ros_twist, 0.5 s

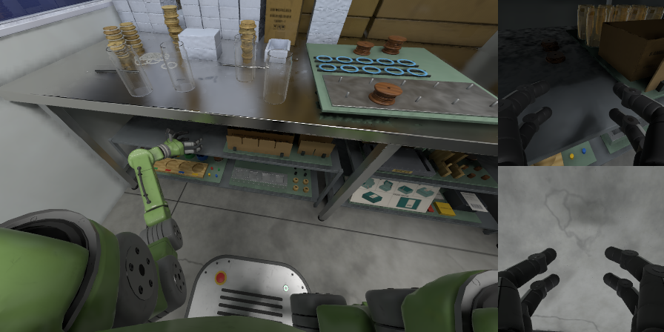R 110 -498 239, 0 0 -100, 100 8 0, 57, tips 18 -37 147, 18 37 147, -18 37 147, -18 -37 147. L 663 356 479, 85 -40 -33, -42 -91 0, 75, tips 18 46 146, 18 -45 147, -18 -45 147, -18 45 147. Base. Camera 102 9 1038, 61 8 -79, 13 -99 0

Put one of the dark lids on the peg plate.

right_twist: {linear: {x: 0.002, y: 0.000, z: -0.001}, angular: {x: 0.00, y: 0.01, z: 0.00}}
right_gripper: {position: 0.057}
right_thumb: {thumb_x: 0.000, thumb_y: 0.000, thumb_z: 0.000}
right_index: {index_x: 0.000, index_y: 0.000, index_z: 0.000}
right_middle: {middle_x: 0.000, middle_y: 0.000, middle_z: 0.000}
right_ring: {ring_x: 0.000, ring_y: 0.000, ring_z: 0.000}
left_twist: {linear: {x: 0.004, y: 0.000, z: -0.006}, angular: {x: 0.00, y: 0.01, z: 0.00}}
left_gripper: {position: 0.075}
left_thumb: {thumb_x: 0.000, thumb_y: 0.000, thumb_z: 0.000}
left_index: {index_x: 0.000, index_y: 0.000, index_z: 0.000}
left_middle: {middle_x: 0.000, middle_y: 0.000, middle_z: 0.000}
left_ring: {ring_x: 0.000, ring_y: 0.000, ring_z: 0.000}
cmd_vel: {linear: {x: 0.250, y: 0.004}, angular: {z: 0.005}}
